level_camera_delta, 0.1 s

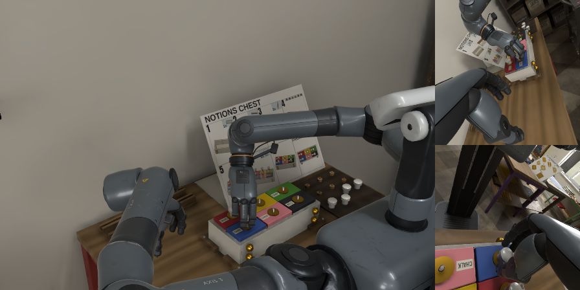R 77 818 1036, 0 100 0, -2 0 -100, 29, tips 17 24 123, 26 69 125, 6 70 125, -13 40 66. L -112 727 845, 0 100 1, -43 0 -90, 66, tips 17 -6 124, 27 -88 125, 6 -88 125, -13 -40 67. Base. Camera 936, 0 50 87, 100 0 0

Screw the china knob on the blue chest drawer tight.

R500500500501500500491t500505500i500495500m500495500r500500500 L500500500500500500501t500500500i501499500r500500500 B500500500
